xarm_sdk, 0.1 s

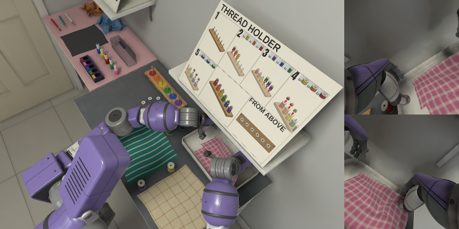R 719 -196 101, 10 0 -99, 99 -3 10, 1, tips 15 41 122, 21 55 125, 4 58 124, -12 53 122. L 752 -2 92, 7 0 -100, -100 3 -7, 50, tips 15 -14 124, 21 -79 125, 4 -79 125, -13 -80 122. Base. Camera 261 -368 1081, 34 45 -83, 79 -61 0
right.set_servo_cartesian([719.1, -196.5, 100.6, 174.1, -0.2, 88.4])
right.set_gripper_position(7)
right.move_thumb(15.0, 40.7, 122.5)
right.move_index(20.8, 55.2, 124.5)
right.move_middle(4.2, 57.7, 124.5)
right.move_ring(-12.5, 52.6, 121.6)
left.set_servo_cartesian([751.9, -2.0, 92.5, -176.1, -0.1, -91.9])
left.set_gripper_position(443)
left.move_thumb(14.8, -14.3, 124.2)
left.move_index(21.2, -79.2, 125.2)
left.move_middle(3.8, -79.5, 125.4)
left.move_ring(-12.9, -80.0, 121.8)
base.move(0.0, 0.0, 0.0)

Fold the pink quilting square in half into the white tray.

right.set_servo_cartesian([719.5, -196.3, 100.5, 174.1, -0.2, 88.4])
right.set_gripper_position(5)
right.move_thumb(15.4, 43.0, 121.9)
right.move_index(20.6, 52.7, 123.7)
right.move_middle(4.2, 57.1, 124.1)
right.move_ring(-12.5, 52.5, 121.6)
left.set_servo_cartesian([751.7, -2.0, 92.7, -176.1, -0.1, -91.9])
left.set_gripper_position(434)
left.move_thumb(14.8, -15.4, 124.2)
left.move_index(21.2, -79.8, 125.2)
left.move_middle(3.8, -79.3, 125.4)
left.move_ring(-12.9, -79.0, 121.7)
